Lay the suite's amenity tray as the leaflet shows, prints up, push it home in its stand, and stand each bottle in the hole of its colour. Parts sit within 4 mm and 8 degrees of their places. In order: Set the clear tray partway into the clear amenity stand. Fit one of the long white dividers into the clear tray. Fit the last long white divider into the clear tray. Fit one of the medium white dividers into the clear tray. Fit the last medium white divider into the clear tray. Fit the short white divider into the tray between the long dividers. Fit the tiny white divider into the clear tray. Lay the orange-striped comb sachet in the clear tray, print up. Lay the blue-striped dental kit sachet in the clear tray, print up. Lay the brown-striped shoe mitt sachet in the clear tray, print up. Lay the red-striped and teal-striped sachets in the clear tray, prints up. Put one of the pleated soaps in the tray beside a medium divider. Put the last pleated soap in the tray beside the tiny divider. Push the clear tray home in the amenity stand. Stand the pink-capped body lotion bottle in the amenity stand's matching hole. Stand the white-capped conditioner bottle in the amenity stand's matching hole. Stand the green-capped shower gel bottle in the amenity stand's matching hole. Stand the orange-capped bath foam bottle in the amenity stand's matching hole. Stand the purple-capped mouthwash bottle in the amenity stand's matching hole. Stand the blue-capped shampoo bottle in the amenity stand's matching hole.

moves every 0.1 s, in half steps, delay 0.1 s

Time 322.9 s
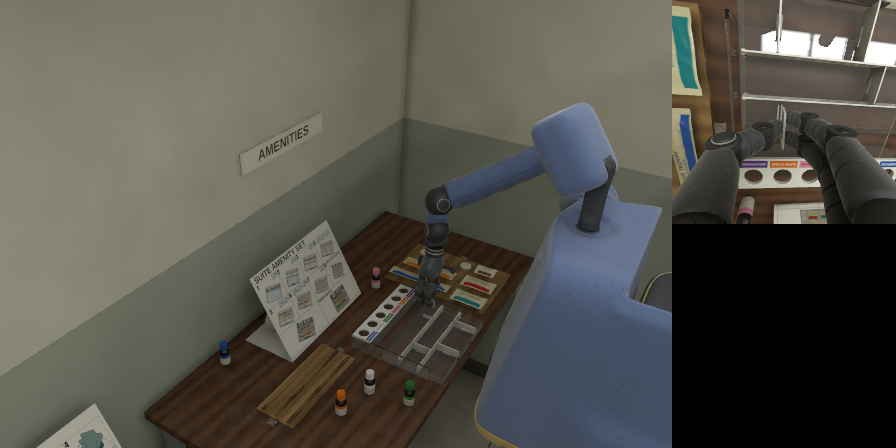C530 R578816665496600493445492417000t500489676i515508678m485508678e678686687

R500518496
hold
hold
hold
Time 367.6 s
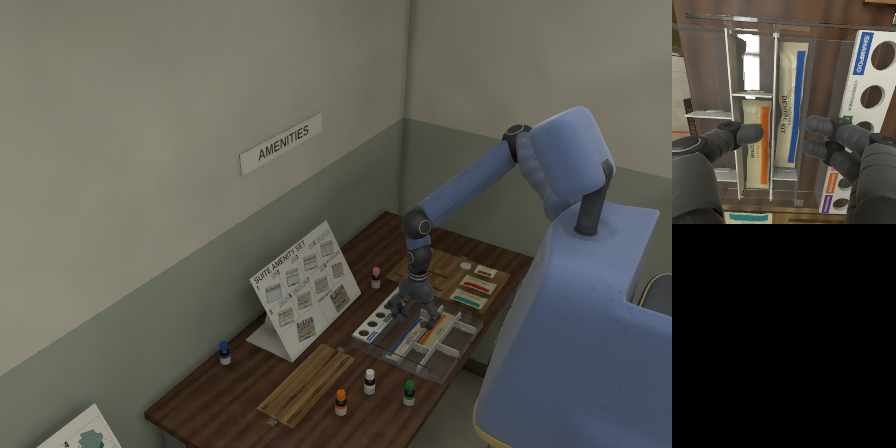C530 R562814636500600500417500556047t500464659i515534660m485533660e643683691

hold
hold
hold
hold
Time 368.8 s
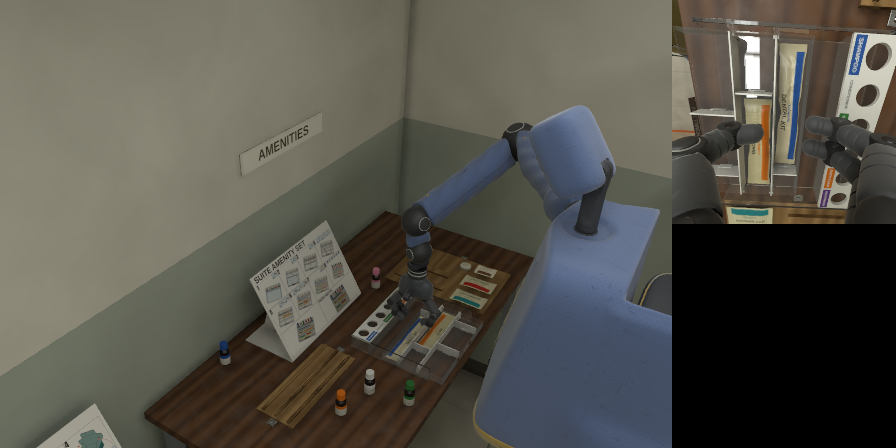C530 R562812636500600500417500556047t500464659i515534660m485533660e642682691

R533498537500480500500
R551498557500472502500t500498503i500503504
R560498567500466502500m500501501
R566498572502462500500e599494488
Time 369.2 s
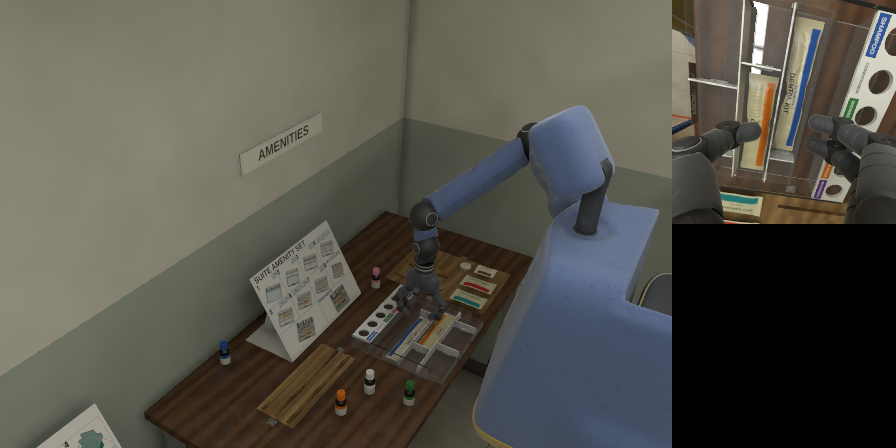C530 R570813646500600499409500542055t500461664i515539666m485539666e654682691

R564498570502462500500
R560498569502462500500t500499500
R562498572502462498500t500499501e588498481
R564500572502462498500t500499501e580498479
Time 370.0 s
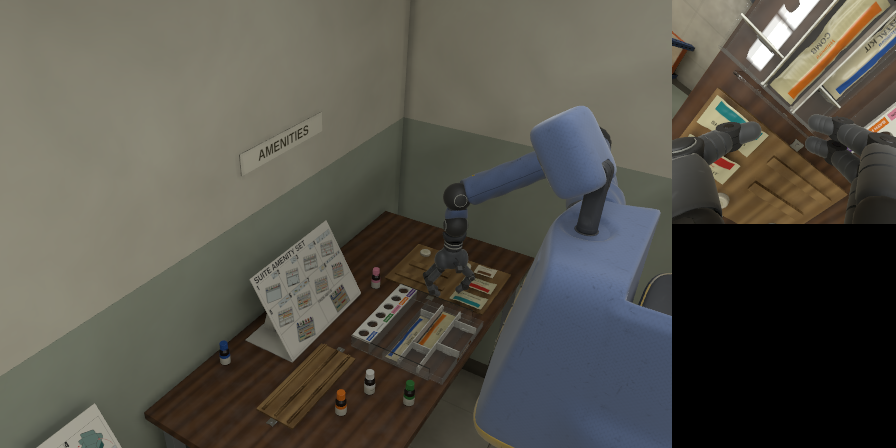C530 R599813680499600500402499482056t500460664i515539666m485539666e697681682

R562498572502462498500
R562498572502462498500
R564498572502462500500
R564498572502462500500
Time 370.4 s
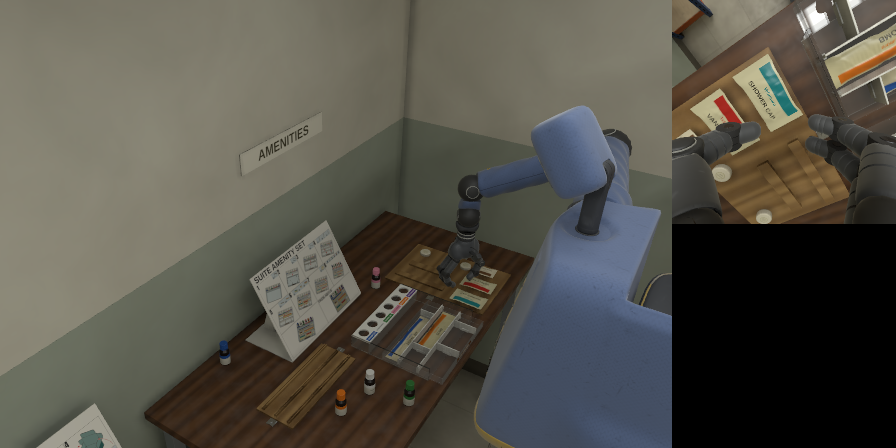C530 R611814693500600500409500458056t500460664i515539666m485539666e706682678

R564498572502462498500
R564500570502462498500
R564500570502462500500
R564498572502462500500
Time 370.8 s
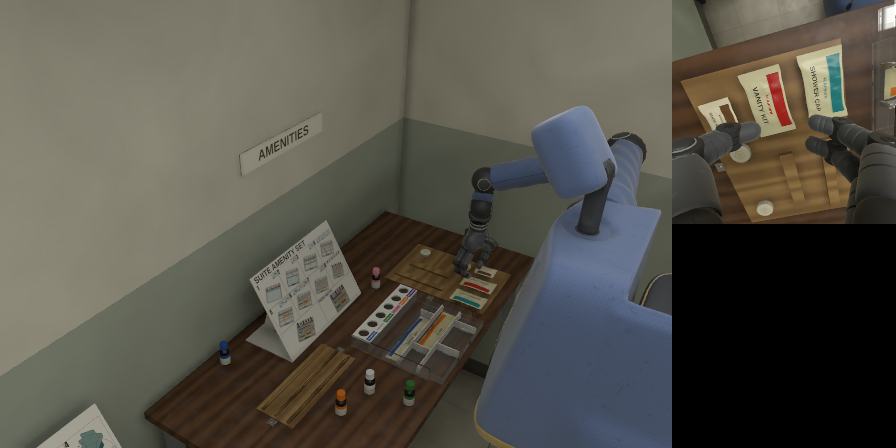C530 R625814709500600500425499434056t500460664i515539666m485539666e715683673

R562498570502462498500
R559498563502466498500
R551498557502470500500
R537502541502478500500
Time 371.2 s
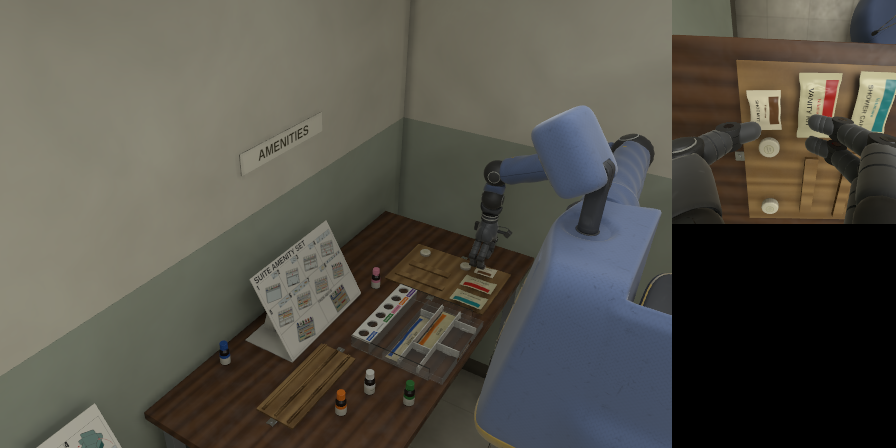C530 R638815724499600499444499417056t500460664i515538666m485539666e719683670

R522506524502486498500
R509502509
hold
R500496496
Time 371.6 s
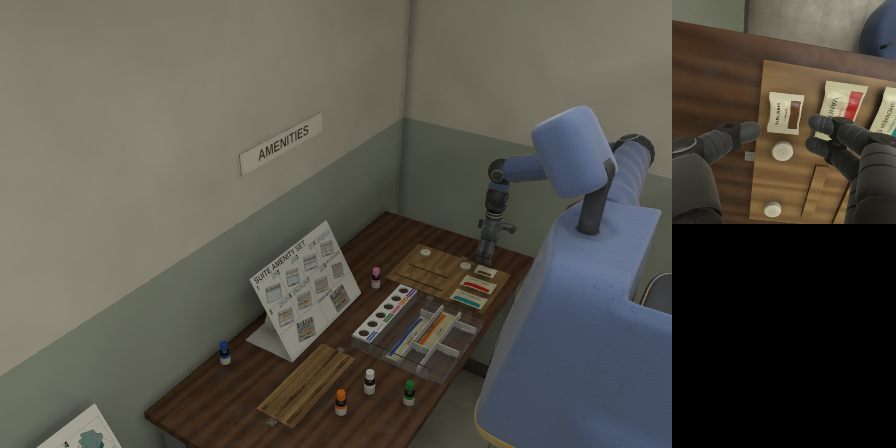C530 R642816730500600500452500412056t500460664i515538666m485539666e720683670

hold
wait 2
R500498496
hold
hold
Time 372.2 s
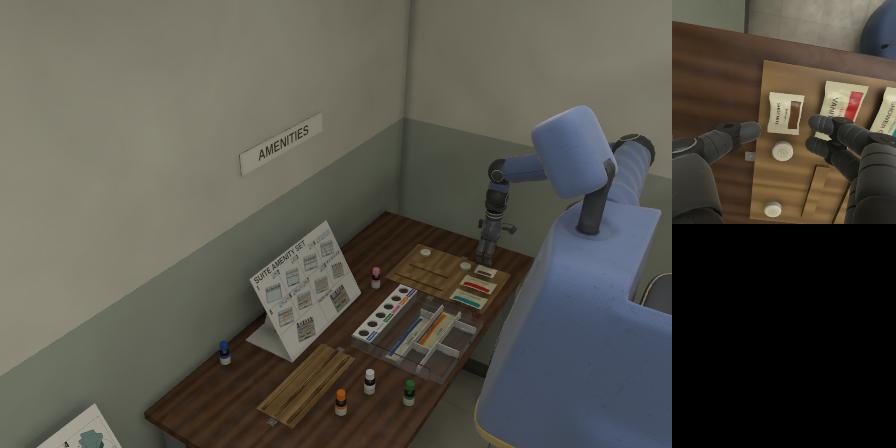C530 R642816729500600500452500412056t500460664i515538666m485539666e720683670

hold
R501522494500502500500
R501544494502506500500
R501550494502506500500
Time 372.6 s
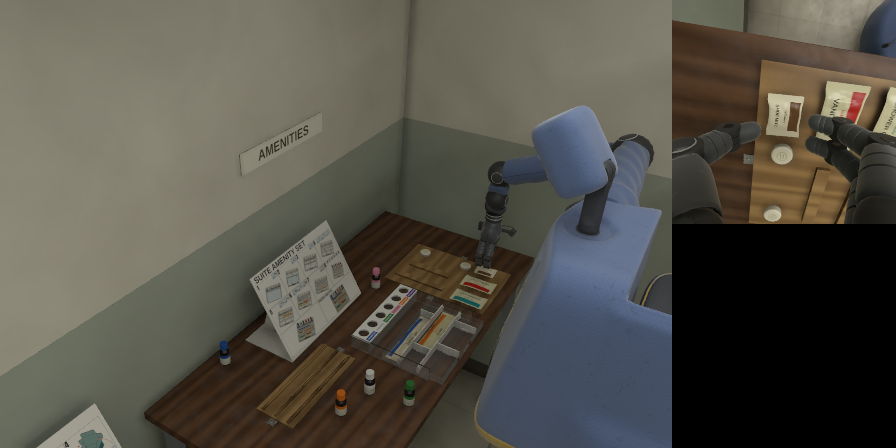C530 R642821729500600500450500413056t500460664i515538666m485539666e718683671

R503542494502504500500
R502532496
R500522496
R500508496
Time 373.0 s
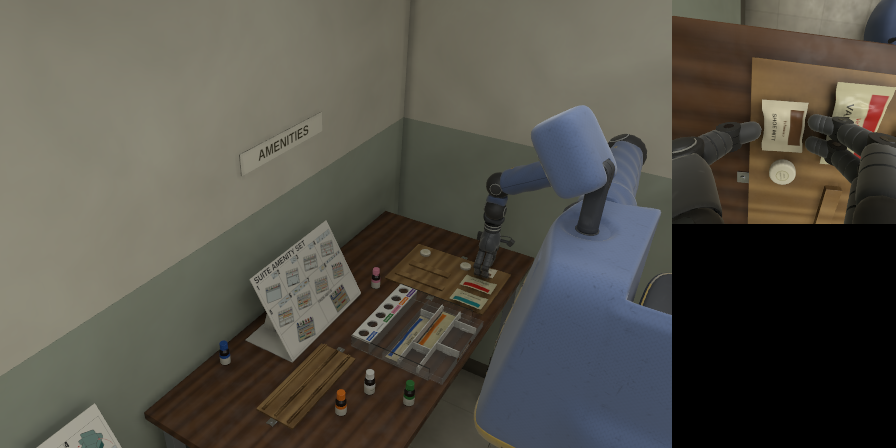C530 R642829729500600501449501414056t500460664i515538666m485539666e715684673

R500500496
hold
hold
R502502498t500502497i500496494m500496494
R502508498t500511494i500489494m500489494
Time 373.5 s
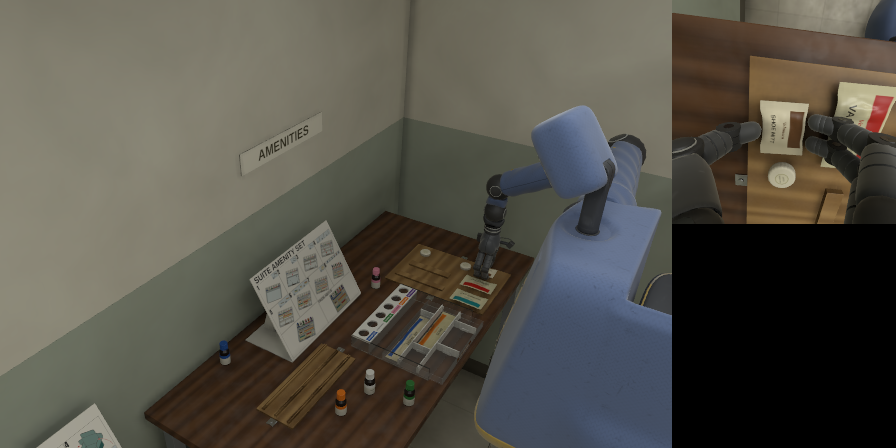C530 R642830729500600501449501414055t500460664i515538665m485538666e715684673

R502508500t500502499i500500501m500500501
R502504502t500498500i500499499m500499499
R502500502t500505498i500499498m500499498
hold
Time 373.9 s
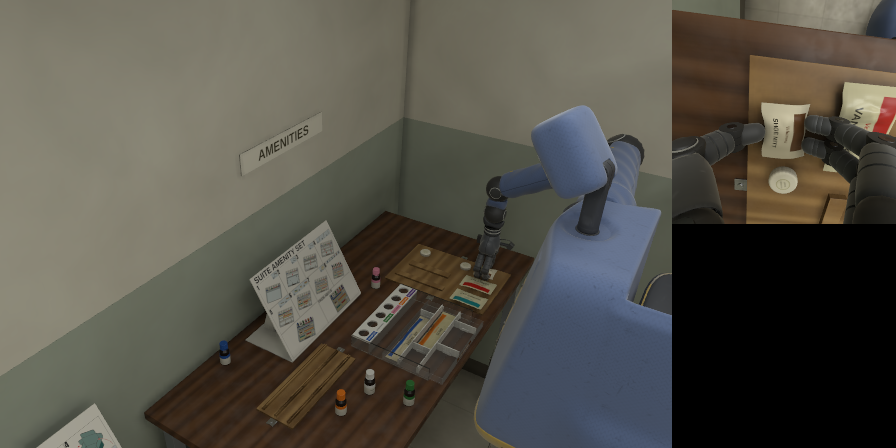C530 R642832729500600501449501414046t500464661i515533662m485533662e714684674

R502496500t500502498i500496499m500497499
Rt500502500i500496500m500495500
R500494498t500502500i500499500m500499500
Ri500501500
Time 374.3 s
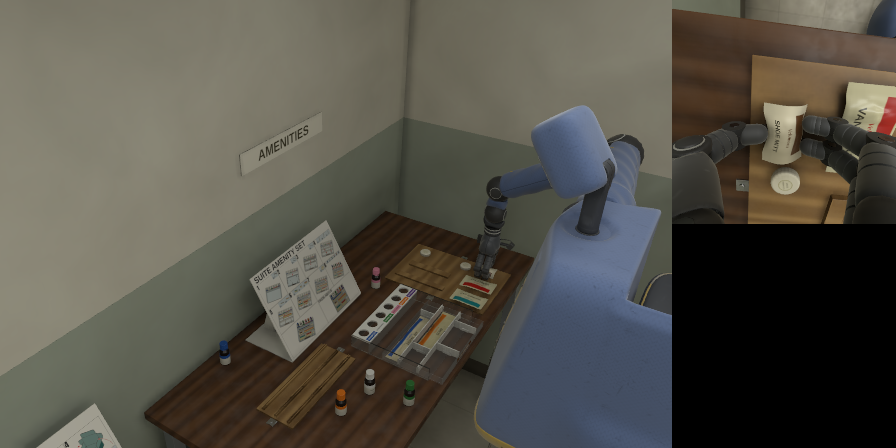C530 R643832730500600501449501414038t500469659i515529660m485530660e714684674

hold
hold
hold
R500492496
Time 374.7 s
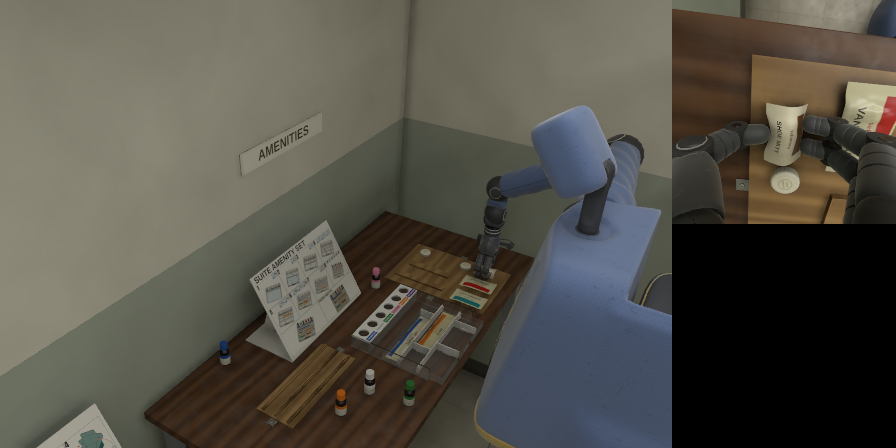C530 R642832730500600501449501414036t500472659i515530660m485530660e714684674

R500488496t500499500i500499500m500499500
R500482498t500498500
R500478498
R502470496498500500500i500499500
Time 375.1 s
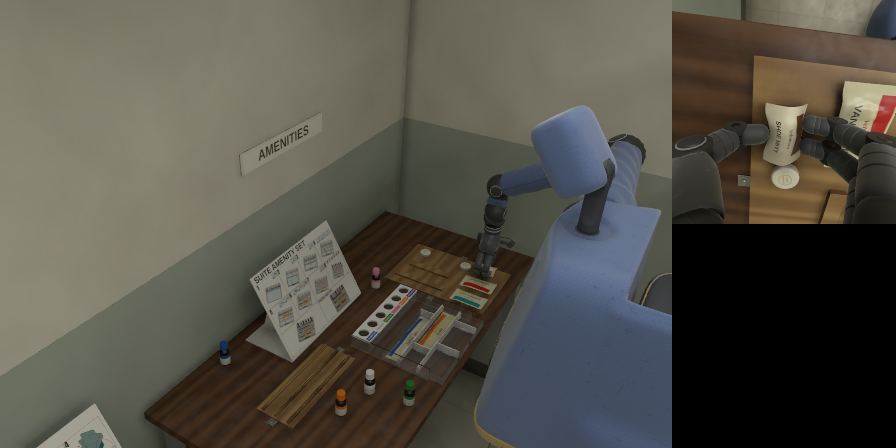C530 R642829730500600501449501414037t500470659i515530660m485529660e715684673

R502462496
R500454498498500502500
R500450498
R500452498498500500500
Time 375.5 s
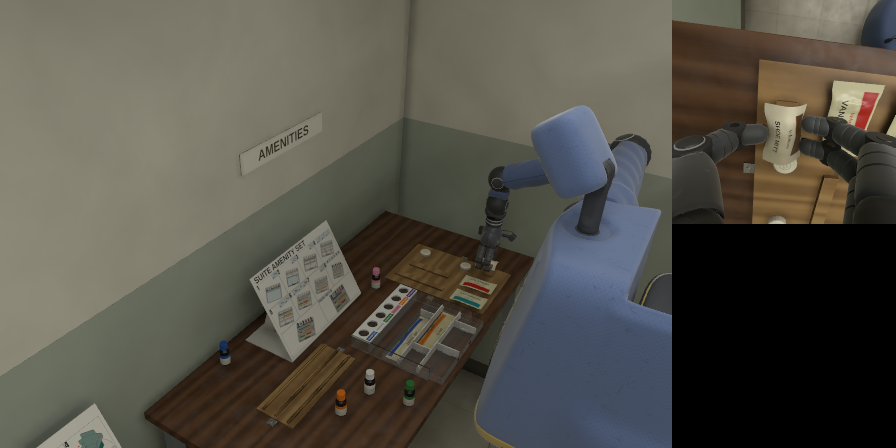C530 R643822730499600500449499414037t500470659i515529660m485529660e718683671

R498458498
R500476498
R500490498
hold
